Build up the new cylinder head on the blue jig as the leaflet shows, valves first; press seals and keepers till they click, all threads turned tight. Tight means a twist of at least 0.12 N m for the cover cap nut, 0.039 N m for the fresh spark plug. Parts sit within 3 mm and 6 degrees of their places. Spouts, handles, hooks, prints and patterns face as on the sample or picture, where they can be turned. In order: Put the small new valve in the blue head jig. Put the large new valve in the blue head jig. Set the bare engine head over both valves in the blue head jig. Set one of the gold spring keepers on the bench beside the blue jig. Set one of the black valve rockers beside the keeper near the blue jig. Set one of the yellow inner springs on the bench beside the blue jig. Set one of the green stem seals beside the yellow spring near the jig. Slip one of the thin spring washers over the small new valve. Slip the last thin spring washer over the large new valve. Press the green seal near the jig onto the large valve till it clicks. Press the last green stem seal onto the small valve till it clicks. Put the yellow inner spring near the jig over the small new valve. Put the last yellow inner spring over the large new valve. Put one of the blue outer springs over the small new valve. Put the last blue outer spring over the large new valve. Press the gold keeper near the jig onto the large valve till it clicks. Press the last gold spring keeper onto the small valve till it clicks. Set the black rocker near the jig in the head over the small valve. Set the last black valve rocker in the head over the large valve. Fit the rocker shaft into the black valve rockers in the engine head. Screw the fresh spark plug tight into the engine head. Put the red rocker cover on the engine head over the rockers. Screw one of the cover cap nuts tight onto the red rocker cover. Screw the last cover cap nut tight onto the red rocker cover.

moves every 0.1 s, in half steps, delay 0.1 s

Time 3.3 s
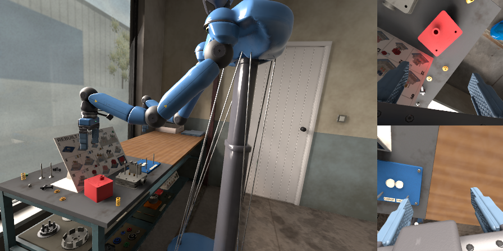C509 R421572593500600500495500600094e489539560 L390565453500600500506500400094e468523443

hold
R493496497500498500500
R480492492500496500500
R462484486500490502500
R446476482501482504500
R433466474503474505500
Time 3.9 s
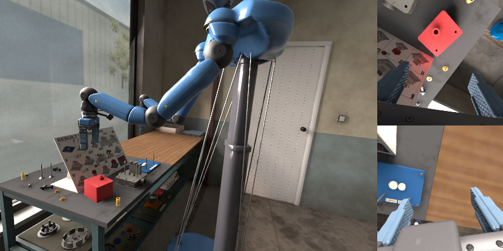C509 R415570591499600500489500599094e486537560 L390565453500600500506500400094e467523443

R423456469503468505500
R420448465503466505500
R422444465503466505500
R426442464503466505500
R430438463504466507500
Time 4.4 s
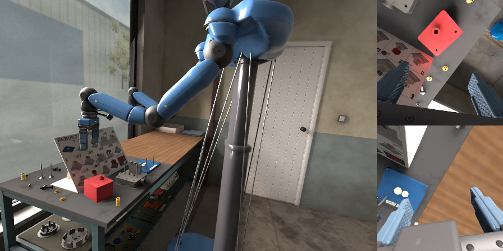C509 R394557582494600502459496591094e471529560 L390565453500600500506500400094e467523443

R430436463504466507500
R430436463505466505500 L502498500
R430436465505466505500
R431436467505466505500
R433438468505468505500
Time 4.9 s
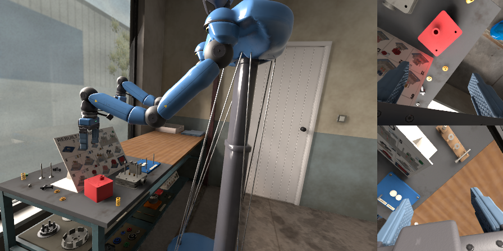C509 R375540572488599504433489573094e455516557 L390565453500600500506500400094e468523443

R438442471505472505500
R449448475505476505500
R459458481505480505500
R470470484503486503500
R479478490
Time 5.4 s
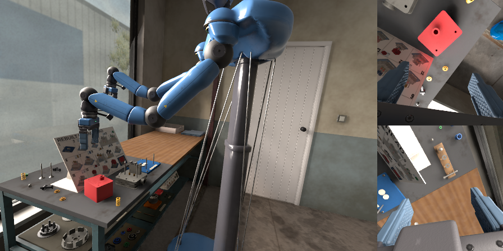C509 R360526565484599505418484554094e443501553 L390565453500600500506500400094e468523443

R488486494
hold
hold
hold
B500500497
B500501489
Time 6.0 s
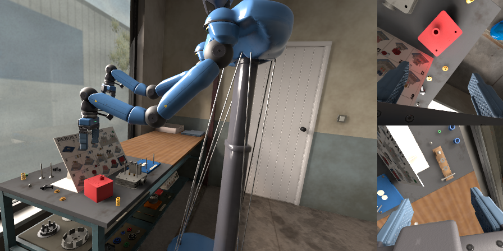C509 R358524564483598505417483554094e441497553 L390565453500600500506500400094e468523443

B501502477
B501503466
B501504456
B501505447
B502505439
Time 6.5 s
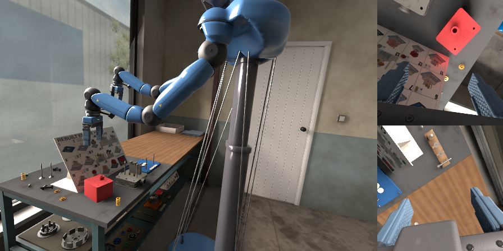C509 R367524584484598507424483563094e447497561 L386565470500600500494500400094e463523450

B502505432
B502506427
B502507424
B502507423
B502507423
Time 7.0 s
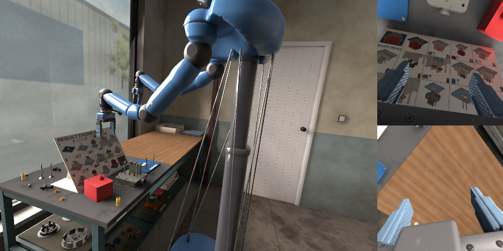C509 R398524625486598511444483581094e468497581 L385565510500600500467500406094e454523470

B502506425
B502506428
B502505434
B502505441
B501504449
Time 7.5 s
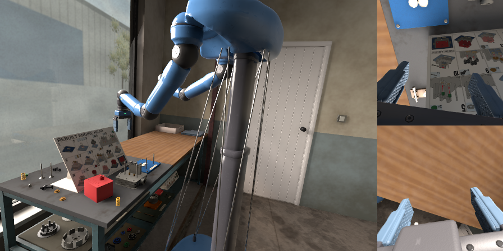C509 R438524657490598514468483593094e495497595 L395565549500600500443500418094e450523492

B501504458
B501503468
B501502479
B500501491
B500500498
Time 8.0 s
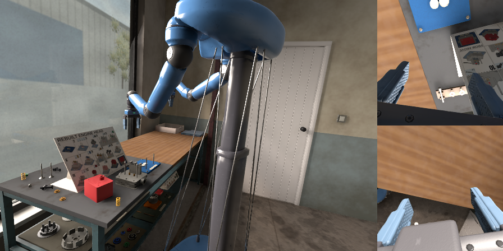C509 R460524667492598515480483597094e510497600 L403565566500600500433500426094e451523504

B500500499
B500500497
B500501495
B500501493
B500501492
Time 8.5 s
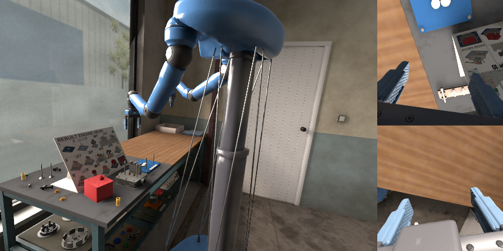C509 R461524668492598516481483597094e511497600 L403565567500600500432500427094e451523505

B500500491
B500500490
B501501488
B501502487
B500502486
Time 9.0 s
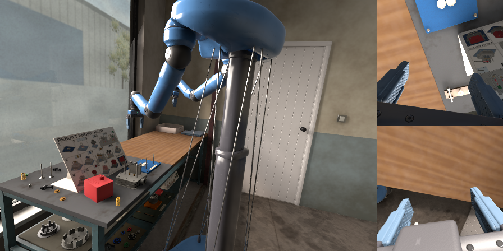C509 R468524670493598516485483597094e515497601 L407565573500600500429500429094e451523508

B500501486
B500501485
B500501484
R502500501 B500501483
B501501483
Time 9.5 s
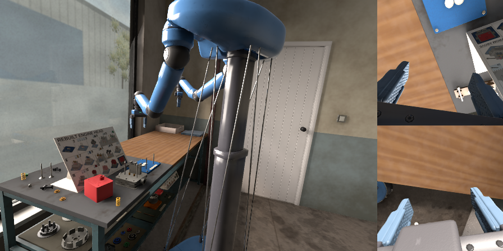C509 R479524674494598516491483598094e521497601 L411565579500600500425500434094e452523512

B501502483
B501502482
B500502482
B500501483
B500501483
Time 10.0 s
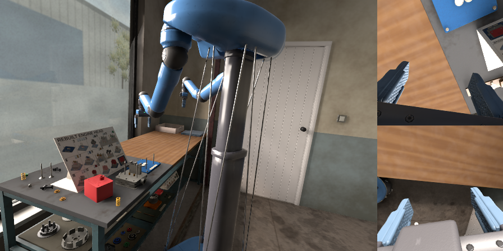C509 R491524677495598517497483599094e528497602 L417565588500600500421500439094e454523518

B501501483
B500502484
B500502485
B500501485
B501501486
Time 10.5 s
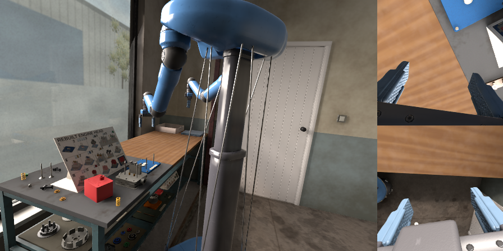C509 R502524679496598517503483599094e535497602 L423565594500600500417500444094e455523523

B501501487
B500501488
B500501489
B500501491
B500501492
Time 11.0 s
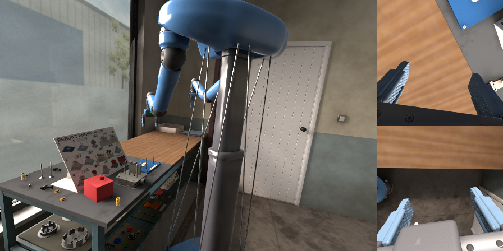C509 R511524680496598517508483598094e540497602 L428565599500600500415500448094e457523526

B500501494
B501501495
B501500496
hold
B501501499
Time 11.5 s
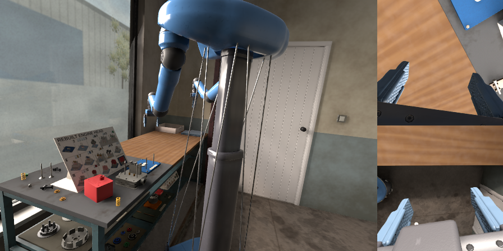C509 R515524680497598517510483598094e543497602 L431565601500600500414500449094e458523528

hold
hold
B500500500
hold
hold
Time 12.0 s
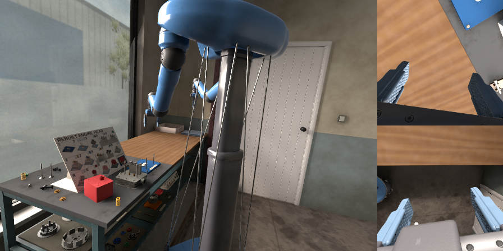C509 R515524681497598517510483598094e543497602 L431565601500600500414500449094e458523528

hold
hold
hold
hold
hold
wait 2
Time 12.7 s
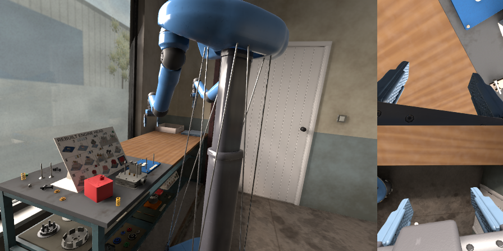C509 R515524681497598517510483598094e543497602 L431565601500600500414500449094e458523528

hold
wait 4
L496504484
L491510469500498500500
L489516454500486500500
L486518443500476500500
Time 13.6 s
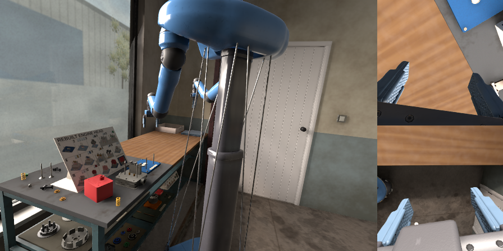C509 R515524681497598517510483598094e543497602 L430567597500600500415500448094e458525525

L484520434500468500500
L483520430500464500500
L483520428500462500500
L483520428500462500500
L483520428498464500500
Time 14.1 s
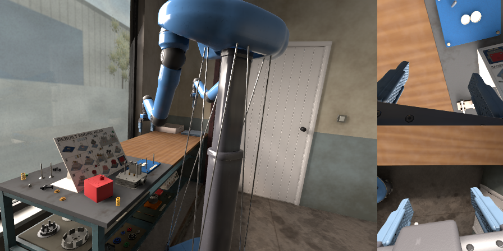C509 R515524681497598517510483598094e543497602 L425572578500600501436500423094e460535511

L483518428498464500500
L483516428500462500500
L483516428500462500500
L484516426500462500500
L484514426500464500500
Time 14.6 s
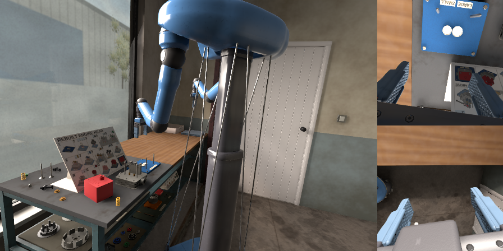C509 R515524681497598517510483598094e543497602 L421577559500600500467501406094e463541496

L486512426498464500500
L485512428498462500500
L484512426500462502500
L484510426500464502500
L486510426498464500500
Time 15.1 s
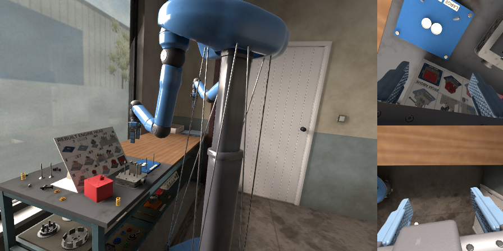C509 R515524681497598517510483598094e543497602 L416580538500600500502500400094e468545483

L486508426498462500500
L486508424500462500500
L486508426500464500500
L484506426500464500500
L484504424498462500500
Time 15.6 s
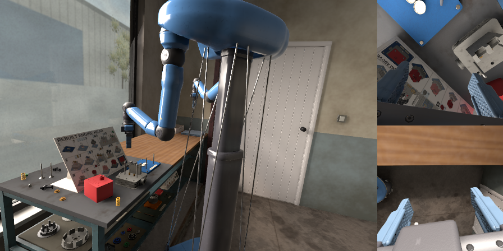C509 R515524681497598517510483598094e543497602 L412582518500600501537500407094e475546475

L486504424498462500500
L486504426498464501500
L486504426500464502500
L486504424500462500500
L486502424498462500500
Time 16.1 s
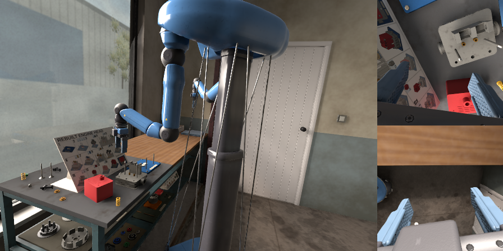C509 R515524681497598517510483598094e543497602 L408584497500600501567501426094e480546471

L486502424498462500500
L486502424500464500500
L486502426500464502500
L486502426498462501500
L484504424498462500500
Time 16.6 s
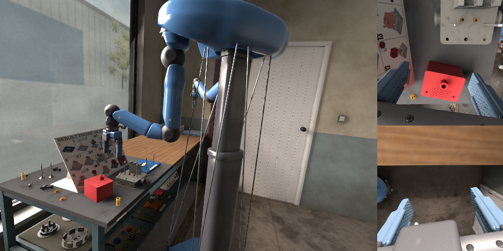C509 R515524681497598517510483598094e543497602 L405584477500600501589501454094e482546471

L484502424498464500500
L486502426498464500500
L484502426500462500500
L484502424500462500500
L484502424498464500500
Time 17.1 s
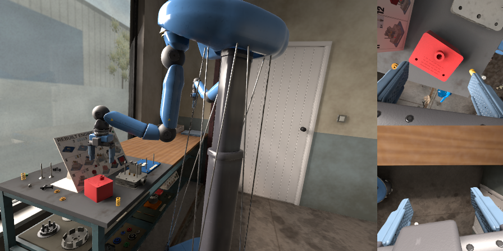C509 R515524681497598517510483598094e543497602 L400585456500600501599500489094e477546471

L486502426498464500500
L486502426498462501500
L484502426498462501500
L484502426500462500500
L484502424500464500500
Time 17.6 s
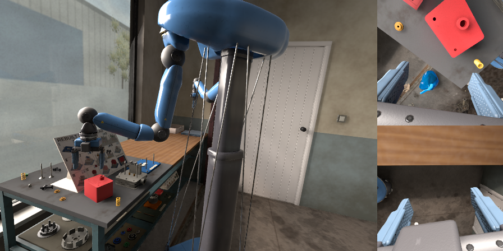C509 R515524681497598517510483598094e543497602 L396586435500600500597500524094e469545467

L484502424500464500500
L484502426498462500500
L486502426498462500500
L486500426500464500500
L484500424500464500500
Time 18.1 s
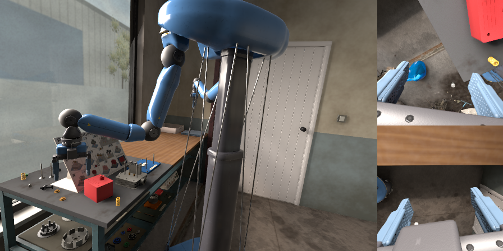C509 R515524681497598517510483598094e543497602 L392586415500600500582500557094e459543458

L484502426498462500500
L485502430498464500500
L486500434500468502500
L488500439500478502500
L491500446498488500500
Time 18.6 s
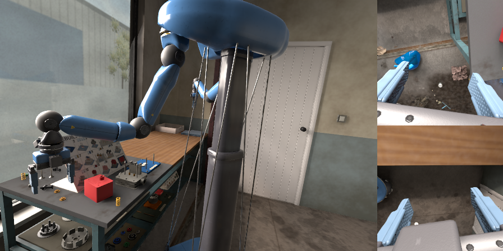C509 R515524681497598517510483598094e543497602 L388587395500600501560500580094e450538447

L492500459498494500500
L493500471
L495500486
hold
hold
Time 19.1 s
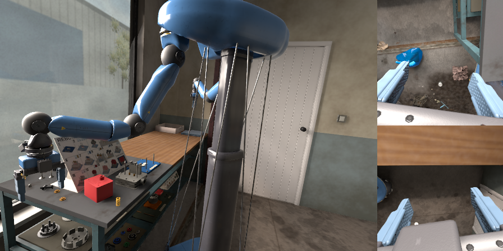C509 R515524681497598517510483598094e543497602 L386587387500600500557500582094e445534441

R510510494
R523520489498498500500
R538534481496492501500
R550546473493486502500
R562558468493482504500
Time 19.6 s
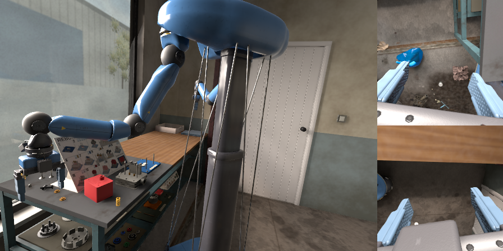C509 R521530677496599515506485599094e546502600 L386587387500600500557500582094e445534441

R569564464491482504500
R571566462491480504500
R572566460491480504500
R570566460490480506500
R570564460490480506500
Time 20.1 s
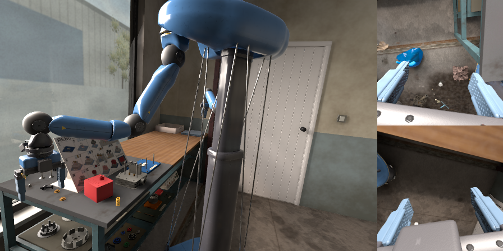C509 R540547667490599506488493599094e559517592 L386587387500600500557500582094e445534441

R572562458492480506500
R572560458492480506500
R574558459492480506500
R575558457492480506500
R573558455492480506500
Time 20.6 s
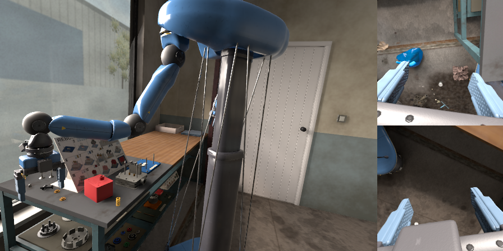C509 R560564656483598495469499595094e570527582 L386587387500600500557500582094e445534441

R573556455492480506500
R575556455492480508500
R575554455494480509500
R575554455494482509500
R576554453494482509500
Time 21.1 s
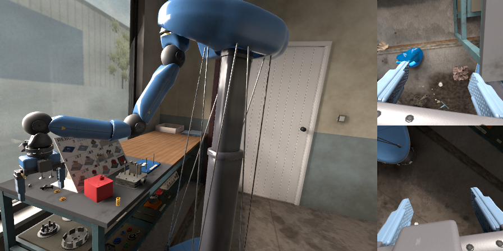C509 R581580643477596485452502587094e580532575 L386587387500600500557500582094e445534441

R576554453494480509500
R573554455496480509500
R568552457496482509500
R564546460496484509500
R556538467497488505500
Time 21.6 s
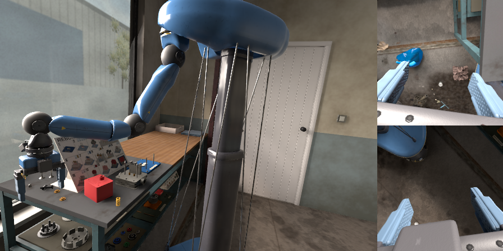C509 R600595631471592475437501578094e588533571 L386587387500600500557500582094e445534441

R544530474497492503500
R529520483
R519514488500498500500
R510506494
hold
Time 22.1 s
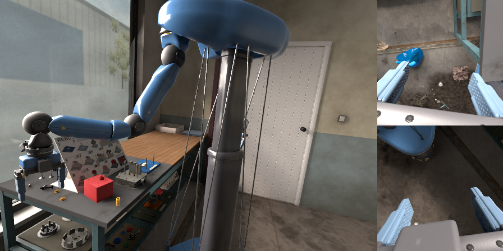C509 R610601625470591472433500574094e594531571 L386587387500600500557500582094e445534441

hold
R500500500
hold
B504503500
B512507500
B522513499
B532517496
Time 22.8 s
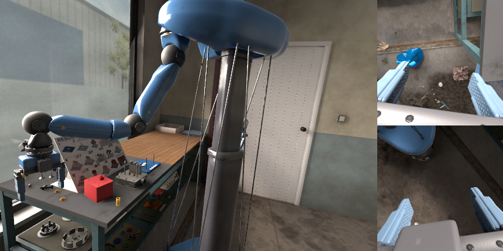C509 R609601626470591472432500574094e592531572 L386586386500600500556500583094e444534441

B540518492
B545517491
B543518495
B536522502
L489514495 B530522503
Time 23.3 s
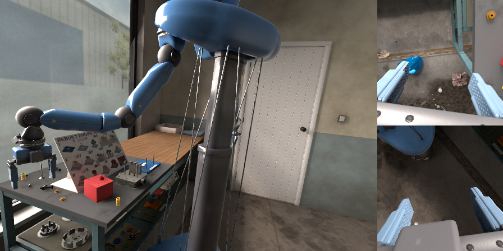C509 R592601637469591473433499574094e570533581 L367585401499600500557501582094e420531452

L506506483 B523519502
B515514503
B508508501
L544470499 B503502499
hold
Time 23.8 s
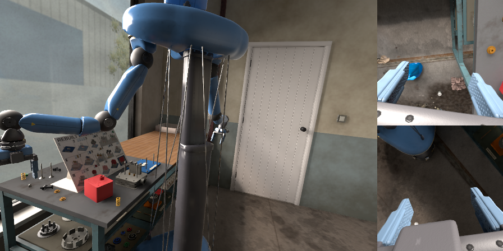C509 R572600644471592473433501574094e558531590 L348590406502600500557499582094e410534460

L499496506
hold
hold
hold
hold
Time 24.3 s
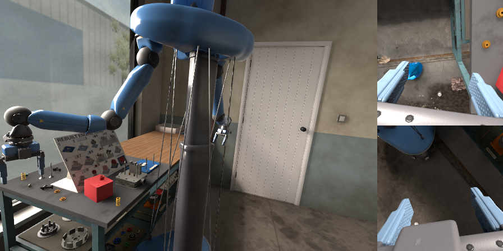C509 R575601645470591472433500574094e559531590 L351587407500600500557500582094e411534461

R510504500
hold
hold
hold
E512501
